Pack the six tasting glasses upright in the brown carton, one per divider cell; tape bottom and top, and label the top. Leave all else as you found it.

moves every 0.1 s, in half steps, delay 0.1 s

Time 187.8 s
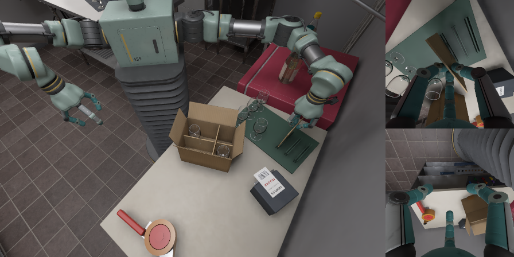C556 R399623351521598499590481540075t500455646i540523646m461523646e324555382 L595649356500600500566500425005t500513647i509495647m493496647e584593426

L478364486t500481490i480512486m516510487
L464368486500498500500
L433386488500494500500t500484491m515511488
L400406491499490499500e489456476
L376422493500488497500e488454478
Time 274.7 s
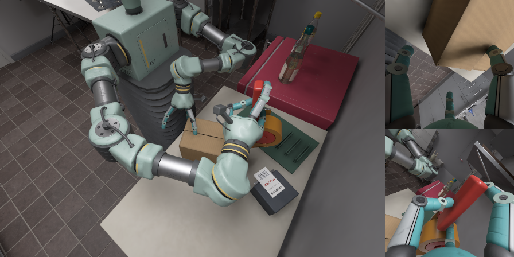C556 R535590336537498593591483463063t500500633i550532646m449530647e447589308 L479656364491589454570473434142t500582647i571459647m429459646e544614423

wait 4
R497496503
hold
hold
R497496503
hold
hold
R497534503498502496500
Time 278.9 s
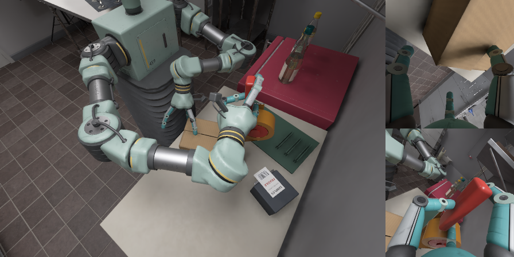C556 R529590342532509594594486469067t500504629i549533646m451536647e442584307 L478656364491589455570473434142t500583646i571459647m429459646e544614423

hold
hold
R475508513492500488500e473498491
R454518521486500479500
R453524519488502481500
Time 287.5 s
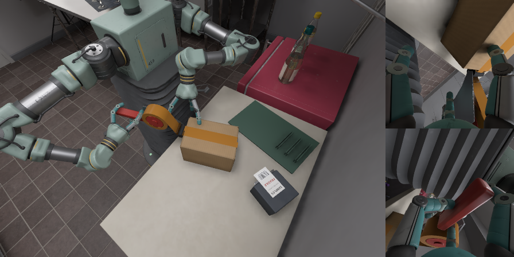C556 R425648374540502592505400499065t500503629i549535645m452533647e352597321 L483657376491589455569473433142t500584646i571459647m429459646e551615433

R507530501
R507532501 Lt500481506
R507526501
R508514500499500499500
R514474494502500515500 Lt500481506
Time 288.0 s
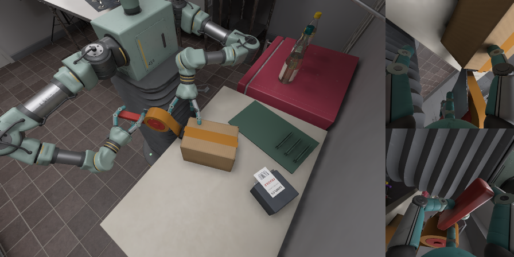C556 R425653374539501592505400499065t500503629i549535645m452533647e357599317 L483656376491589455569473433142t500584646i571459647m429459646e551615433

R522432490507500534500e467478521 Lt500480506
R536398487514500547500
R547384486515500554500i504488502m496494499
R561382483516500557500i503487502m495492498
R570386482516500557500i501486503m494490497 Lt500480506
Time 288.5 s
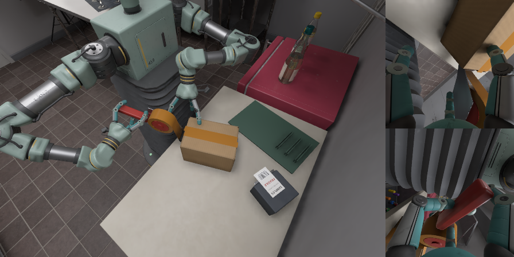C556 R430642372539505592531405492065t500502630i548537646m451532647e352595321 L483656376491589455569473433142t500583646i571459647m429459646e551614433

R574398481515500552500i498484502m496488498
R573414482515500546500i496483501m498487499
R566430484513500539500i495483500m500485501
R562442486510502533500
R552454488507502528500
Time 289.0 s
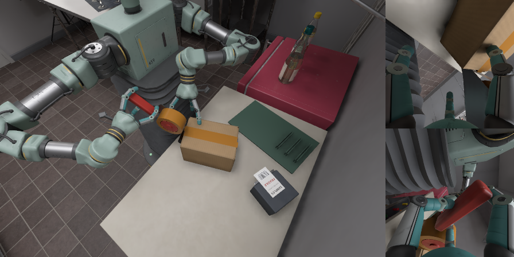C556 R444622367535509593565426483066t500502630i546538647m447530645e357594317 L483656376491589455569473433142t500583646i571459647m429459646e551614433

R545464489507502522500e538506475
R529478494505500513500e528506484
R515488498e515506492
Re506502497 Lt500480506
hold
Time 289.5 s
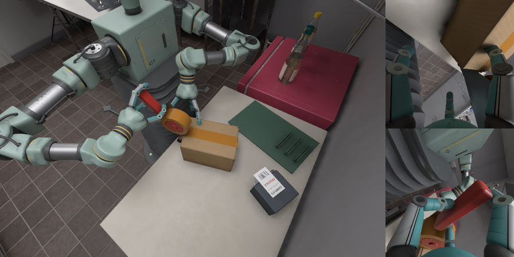C556 R452616365534510594577440479065t500502630i545539646m448529646e364595313 L483656376491589455569473433142t500583646i571459647m429459646e551614432

hold
R473500506497500492500
R445504510494500486500
R421506512489500482500
R414508508484500482500i506489500m504499501
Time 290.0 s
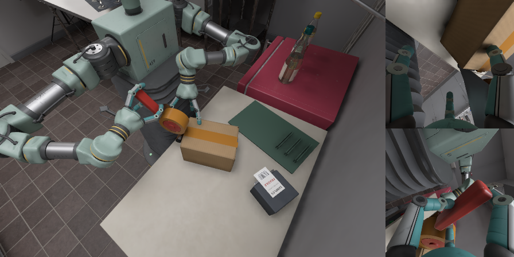C556 R447617365534510593575437479065t500502630i545539646m447530646e360595315 L483656376491589455569473433142t500583647i571459647m429459646e551614432

R426510492470498489500m507498501
R443512473453498495500m508496502
R461514457441496500500i502487500m508489502
R470518443435496503500i499485500m506482501
R477524430434494505500i497484500m508481500
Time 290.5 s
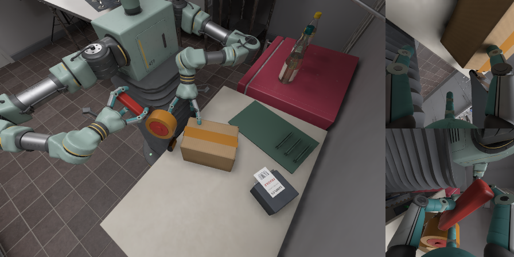C556 R434620361534533588572431499068t500504629i549537646m451536647e347593325 L483656376491589455569473433142t500583647i571459647m429459646e551614432

R482530416434492505500 Lt500480505
R489536399438488503500
R494542387445486501500
R500546381449484500500i503491502m497492499
R501548380450484501500i504488503m496488499
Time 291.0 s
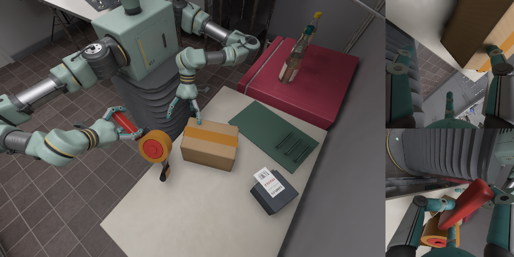C556 R430629341526569568574441532066t500504629i548535645m452535647e348592324 L483656376491589455569473433142t500583646i571459647m429459646e551614432

R501548380453484501500i503487503m497487498
R501550380453484501500i500485503m499486499
R500550381453484501500i497483502m501485499
R503550381452484500500i494482500m503484500
R501550380452484500500 Lt500480506
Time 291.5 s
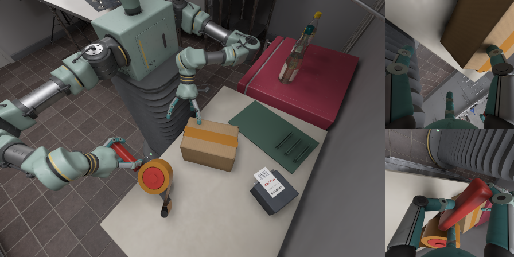C556 R430641314517588545570457557068t500503629i550535648m450536646e355592318 L483656376491589455569473433142t500583646i571459647m429459646e551614432

R503550381452484500500
R500550381453484501500
R500550381453484501500
R500550381453484501500
R500552384453484501500
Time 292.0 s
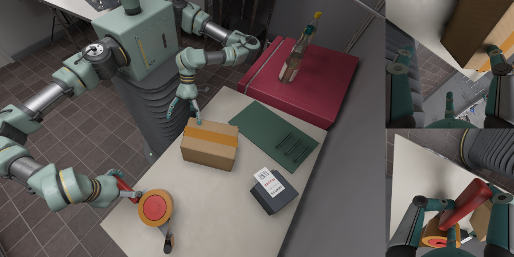C556 R430653288511598516563480575067t500503629i549533647m451536646e362593314 L483656376491589455569473433142t500583646i571459647m429459646e551614432

R501564398457486499500 L496516507
R502578418466488499500
R500592449477492498500
R500596476487496496500
R500572494
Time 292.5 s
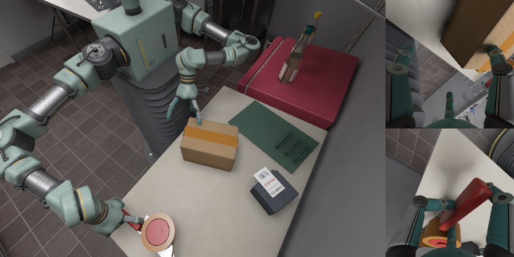C556 R430669269508599494556500583067t500504629i549533647m451536646e367596311 L483656376491589455569473433142t500583646i571459647m429459646e551614432

hold
hold
hold
hold
hold
hold
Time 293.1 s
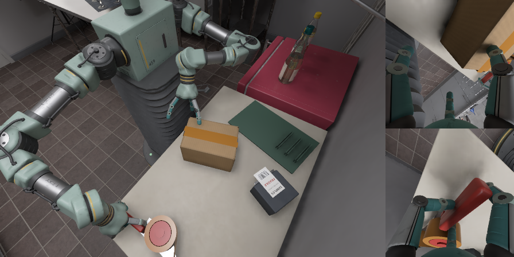C556 R430677268509599492556501583067t500504629i550532647m451537646e368598310 L483656376491589455569473433142t500583646i571459647m429459646e551614432

R500510503500506494500
R497524503500510492500
R496532504502512491500
R496528504504512493500
R499520504506506497500
R499510504507502498500
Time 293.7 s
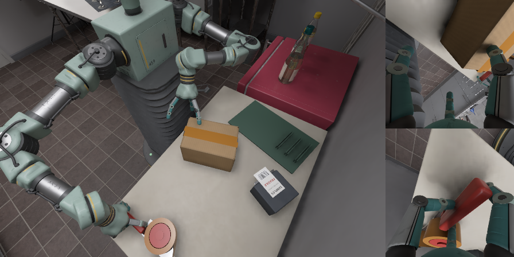C556 R429682269511599493560499580067t500504629i550532647m452537646e368599310 L483656376491589455569473433142t500583646i571459647m429459646e551614432

hold
R500502503i501494499m498487501
R500500503501500499500i502492499m500486502
R500500503i503489499m502484502
Ri502487500m505483502
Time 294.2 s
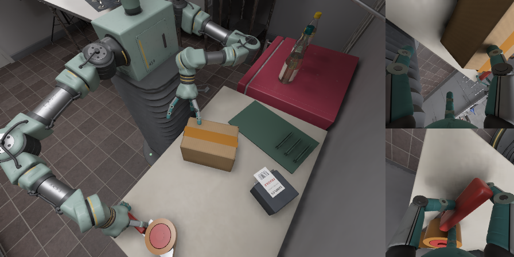C556 R429683269511599496561496579068t500504628i550533646m451538646e369600310 L483656376491589455569473433142t500583646i571459647m429459646e551614432

Ri500486501m507482502 Lt500479506
Rt500482510i507493500m498490502
Rt500487504i509495500m494492502
Rt500485507i512498500m488492501
Rt500486503i509505500m486500499
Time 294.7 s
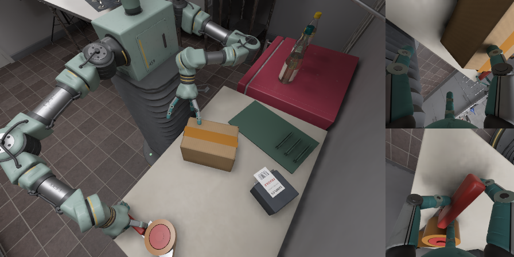C556 R429683269512599497561496579071t500492634i555527646m449531648e369600310 L483656376491589455569473433142t500583646i571459647m429459646e551614432

R499502501502500504500t500484505i505511499m488507496
Rt500483504i499514498m496513495
Rt500483503i494511498m504509497
Rt500484502i487507499m508502501
Rt500489503i493496501m506496502
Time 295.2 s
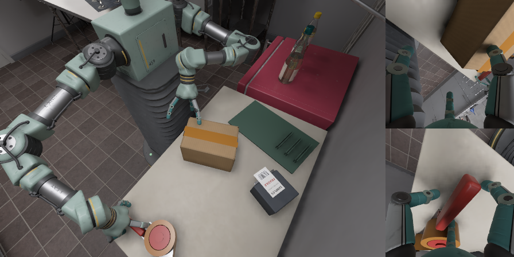C556 R429684269510599498561496579101t500468640i557542645m441541644e370600310 L483656376491589455569473433142t500583646i571459647m429459646e551614432

Rt500494504i499492502m503494502
Rt500497505i503491502m500494501
Ri505488501
Ri504488501
Ri504488501
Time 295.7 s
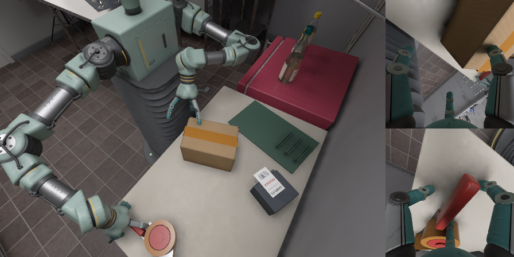C556 R429684269510599498561496579098t500458646i555532646m444534647e370600310 L483656376491589455569473433142t500583646i571459647m429459646e551614432

R499496501i502491502 L496512507
R502474504i499497502 L498494509
R505448507i495505501 L502474513513502506500
R513412509500500497500i494509500 L513460515511510502500t500480505
R518392510501502496500i498507499 L525456517510518498500t500485503
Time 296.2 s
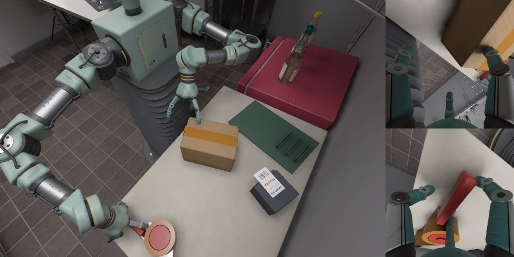C556 R430679269510600498561496579097t500458646i555527648m444534647e369600310 L483654377490590458569476432142t500574650i571459647m429459646e551613432

R513412509t500500501m500499500 L523466513t500495500
L515478508503510500500t500513497
Ri501500499 Lt500518496
Lt500515496
Lt500508497
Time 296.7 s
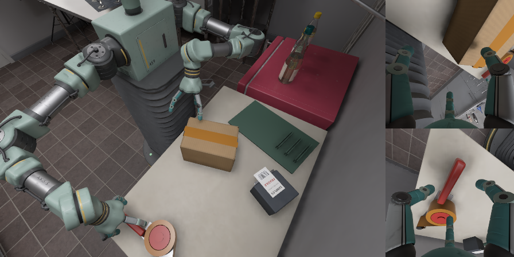C556 R432666270511599498562494578098t500458647i554532647m444533647e367597311 L487649379487591462563478426142t500577649i571459647m429459646e554608435

R499496504
R525490512505502494500t500508500i493496500m507496500 L509496505501506496500
R566480522515506484500t500512500i489494500m510494500e536502481 L529494507502518491500
R609476531526510475500t500512500i489494500m510494500e560506473 L544492508505528488500
R635478539531514469500t500513500i490494500m510494500 L556490507505532488500
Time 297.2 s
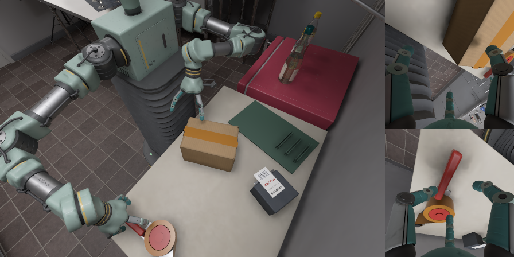C556 R438665272516599503563487577081t500467647i547528646m451529647e369597310 L489649379488592463558477422142t500582647i571459647m429459646e555607436

R644482541532514467500t500506500i490494500m510494500 L557490509506534487500
R644484544532514467500t500506500i490494500m510494500 L557488509505536486500
R641484544534514466500t500504500i490494500m510494500 L554488509505536486500
R641484544534514466500i490494500m510494500 L554488509505536486500
R644484544532514464500i490494500m510494500 L556488510505536486500
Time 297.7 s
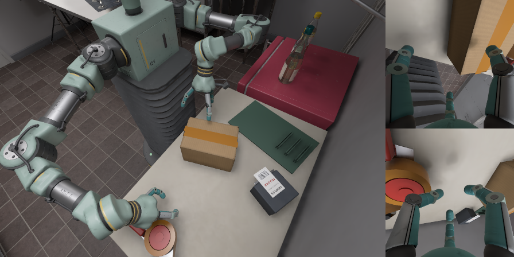C556 R469662280540589522563456564052t500478647i533520647m465521647e383600304 L501647380488595470534476409142t500582647i571459647m429459646e559599444

R644486544532514464500i490494500m510494500 L557488509505536486500
R645486545534516466500i490494500m511494500 L557488509505536486500
R644486544534516466500i496497500m510494500 L556488507505536486500
R644486544532516467500i496497500m505497500 L554488509505536486500
R644486544531514466500i499499500m501499500 L554488509505536486500
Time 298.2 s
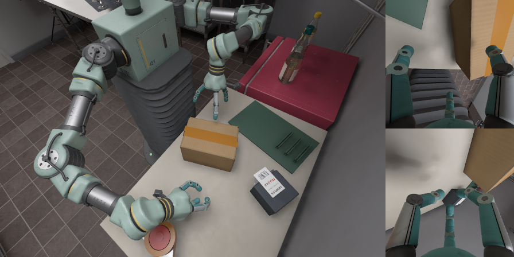C556 R500659289563569536554428543030t500479647i521512647m479512647e399609302 L513645381491597476507477403142t500582647i571459647m429459646e562592450

R642490545531514466500i497498500m502499500 L544490508505528488500
R637496546528514469500i498499500 L529494507502518491500
R625508546523512475500
R610520546516508482500
R594534545 L499498501500500500500
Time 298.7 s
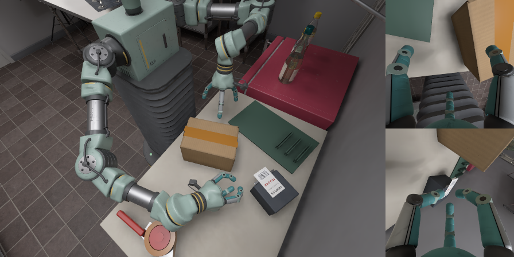C556 R529658298579546541540411522027t500479647i519510647m482511647e418621305 L520644382494598480490480403142t500582647i571459647m429459646e562587453

R583542543
R564538536
R537524525
hold
L499496504
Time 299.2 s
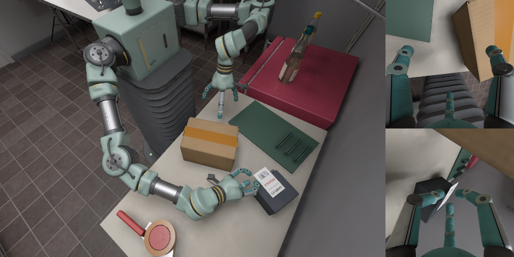C556 R544665304580542542538409520026t500479647i518510647m482511647e433628311 L520644382494598480490480403142t500582647i571459647m429459646e562587452

hold
hold
hold
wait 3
R496494504
hold
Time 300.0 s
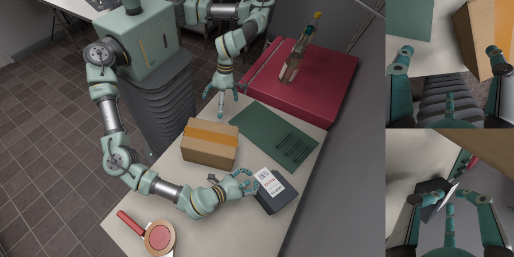C556 R544666304580543542538409520026t500479647i518510647m482511647e433628311 L520644382494598480490480403142t500582647i571459647m429459646e562586453

hold
R499498504
hold
R502498504
R512504511
R524512519500502500500
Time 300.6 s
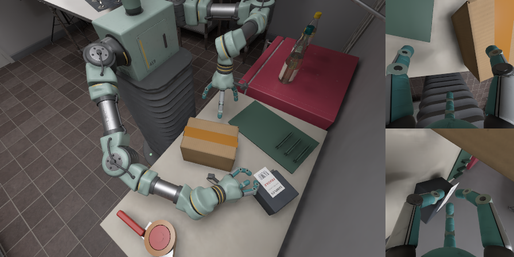C556 R543665305580543542538409520026t500479647i518510647m482511647e433628311 L520644382494598480490480403142t500582647i571459647m429459646e562586453

R534514522
R535512524
R535504524
R532500521
R529496518
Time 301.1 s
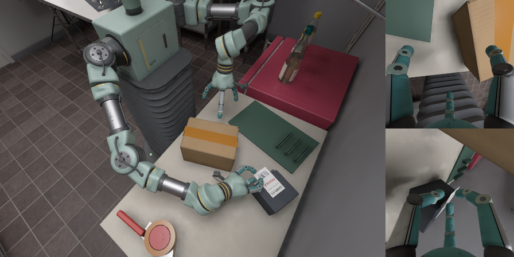C556 R550668308581542541538409519026t500479647i518510647m482511647e439630313 L520644382494598480491480403142t500582647i571459647m429459646e562586453

R523496516
R516494512
R507496507
R502496504
hold
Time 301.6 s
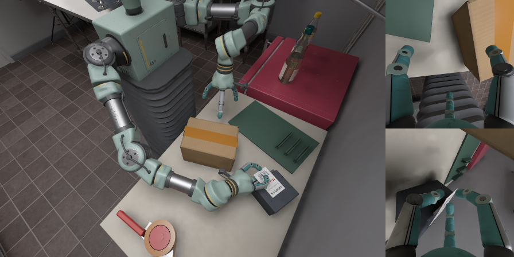C556 R555668310581542541538409519026t500479647i518510647m482511647e444630315 L520644382494598480490480403142t500582647i571459647m429459646e562586452

hold
Rt500506500i495498500m505497500
hold
Rt500506500i495497500m505497500
Rt500506500i495497500m505497500
Rt500506500i495497500m505497500
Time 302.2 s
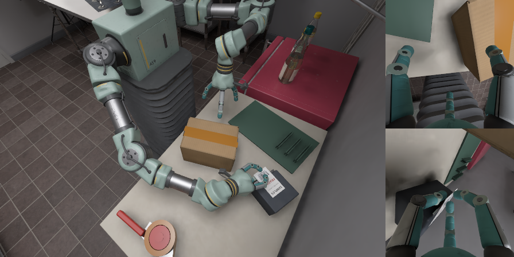C556 R555668310581542541538409519016t500485647i514508647m486509647e444630315 L520644382494598480490480403142t500582647i571459647m429459646e562586453

Rt500506500i495497500m506496500
Rt500506500i495497500m506495499
Rt500501499i495496499m506495498
Ri494495499m507494498
Rt500506497i494495496m506494496
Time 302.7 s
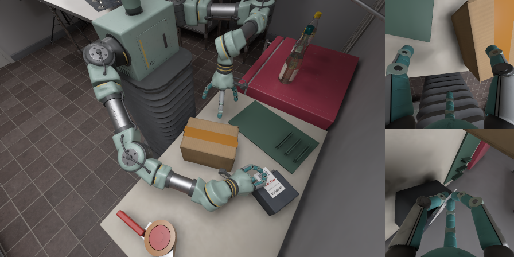C556 R555668310581542541538409519005t500490648i509506648m492507648e444630315 L520644382494598480490480403142t500582647i571459647m429459646e562586453

Rt500513494i488491491m513490491
Rt500519490i481488485m519487485 L499498501
Rt500520489i481487485m520486484
Rm519486485
hold
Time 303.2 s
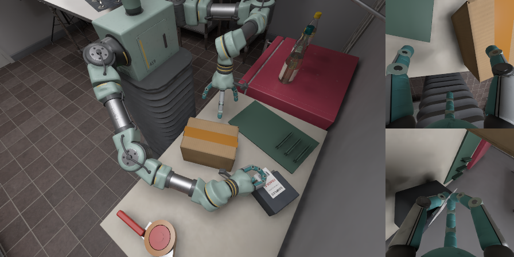C556 R555668310581542541537409519001t500492647i506506646m495506646e444630315 L520644382494598480490480403142t500582647i571459647m429459646e562587452

hold
hold
hold
R499488507
R500470508
R500448506t500515491
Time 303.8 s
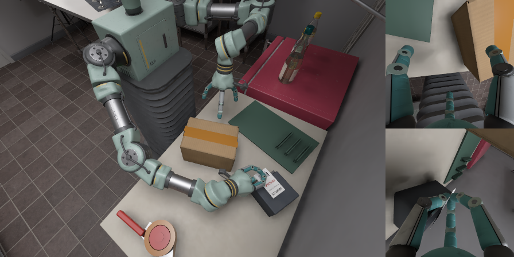C556 R555667310581542541537409519000t500495646i506505646m495506646e443630315 L520644382494598480490480403142t500582647i571459647m429459646e562587452

R500424503t500515491
R500404500
R501382501
R504368498
R506362500
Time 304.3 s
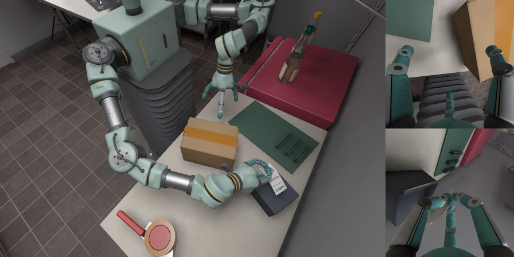C556 R555650310581542541538409519000t500494646i506505646m495506646e441622311 L520644382494598480490480403142t500582647i571459647m429459646e562587452

R503360503500498500500
R495362506501496499500
R471388520503486500500
R438430538507476501500
R409474555510466501500
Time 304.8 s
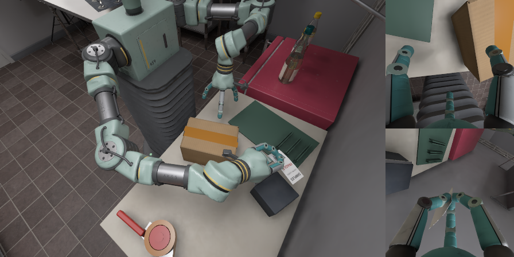C556 R554624311579542545537409520000t500494646i506505646m495506646e440607307 L520644382494598480490480403142t500582647i571459647m429459646e562586452

R393506565511462499500
R387524568511460499500
R386530569511458499500
R385532571513458501500
R387532571513458501500
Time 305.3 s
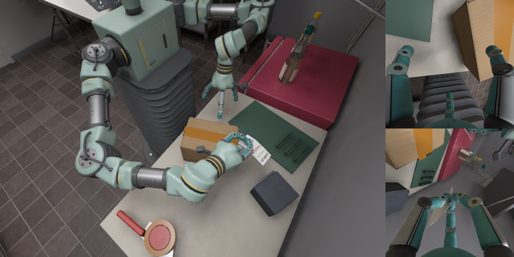C556 R532626324564538567532408522000t500494646i506505646m495506646e427609304 L520644382494598480490480403142t500582647i571459647m429459646e562587452

R387532571513458501500
R387532571511458499500
R387532571511460499500
R387534571511460499500
R408526560510466501500
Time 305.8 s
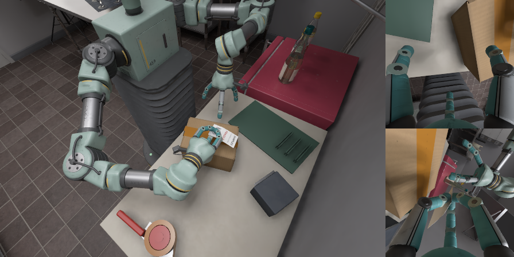C556 R508633339542531585525406522000t500494646i506505646m495506646e415615303 L520644382494598480490480403142t500582647i571459647m429459646e562587452

R442516537
R475504518
hold
hold
hold
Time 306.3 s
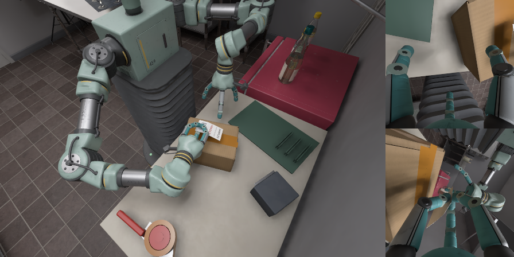C556 R498636345531528591523405522000t500494646i506505646m495506646e410617303 L520644382494598480490480403142t500582647i571459647m429459646e562587452

R503506503488496516500 L492498490
R507516504480494534500 L486498477
R509524502492494544500 L477500460
R510530501509500546500 L472502450
R508530500519502550500 L466506445
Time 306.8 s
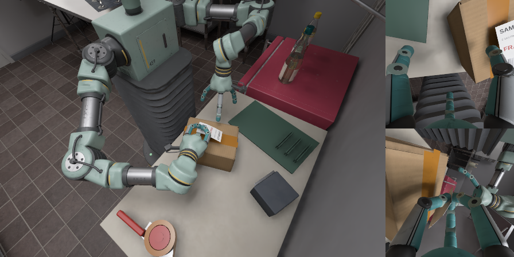C556 R499639345522538590538412528000t500494646i506505646m495506646e415614303 L518644378494598480490480403142t500582647i571459647m429459646e561587449

R507526501520502553500 L463510445
R507522501517502553500 L468516455
R509518502514502553500 L476520467
R507514504512500543500 L484524482
R506510503509500532500 L490528491
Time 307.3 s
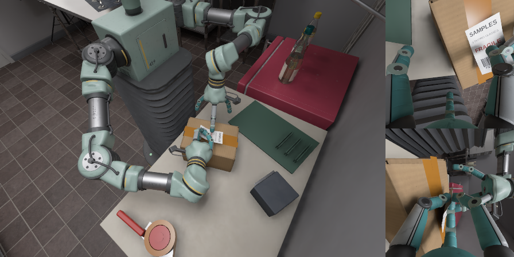C556 R500645345511531594569429516000t500494646i506505646m495506646e424616304 L512648367494598481491480402142t500582647i571459647m429459646e556588437

R503504503504500520500 L496530499
L497530500
L497530503
L497530503
L499530504
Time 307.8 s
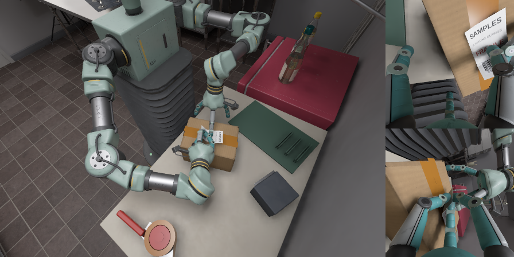C556 R501646344508530595577437514000t500494646i505505646m495505646e428616305 L511654366494598479490479403142t500584646i571459647m429459646e555593435

L502530504t500497501
L502526504t500495502
Lt500494503
Lt500492504
Lt500491504
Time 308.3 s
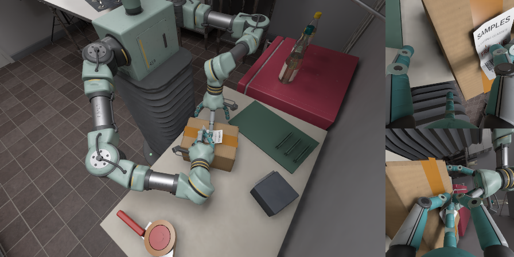C556 R501647344508530595577437514000t500493646i504506645m494504646e429616305 L511656366493597475490475404142t500588644i571459647m429459646e556596437

Lt500489505
Lt500489505
Rt500509496i491493494m510494494 L500516503t500488505
R500490506t500501500i499500500m501500500 Lt500487505
R502488507t500499500i501501500m499501500 Lt500487505
